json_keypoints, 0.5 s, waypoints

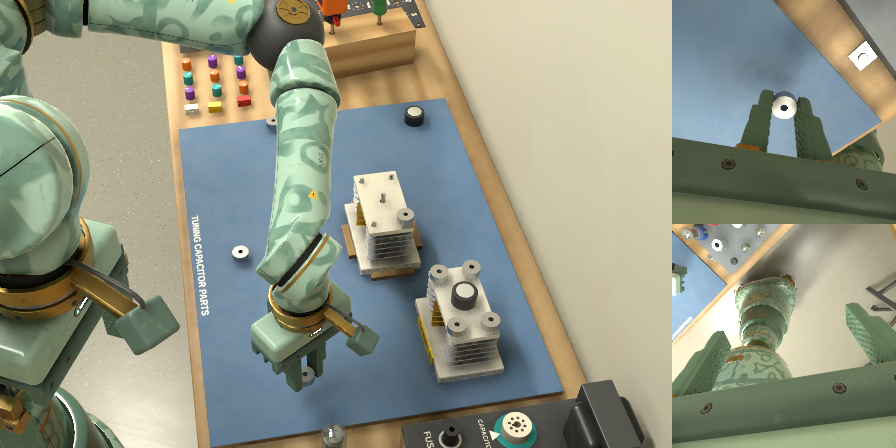R 385 -221 1308, -1 0 -100, 0 -100 0, 110. L 436 85 918, 0 0 -100, -53 -85 0, 22. Base. Camera 663 -512 1864, -20 65 -73, 95 30 0
{"right": {"points": [385.9, -221.3, 1427.7, 385.2, -156.2, 1307.7, 385.3, -286.2, 1307.6]}, "left": {"points": [435.2, 85.3, 1037.8, 424.8, 67.5, 917.7, 446.7, 102.9, 917.8]}, "base": [0.0, 0.0, 0.000]}

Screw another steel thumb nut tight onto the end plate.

{"right": {"points": [385.7, -220.7, 1427.9, 385.0, -155.6, 1307.9, 385.1, -285.6, 1307.8]}, "left": {"points": [428.8, 204.1, 1108.7, 431.5, 194.6, 988.7, 425.8, 213.8, 988.8]}}
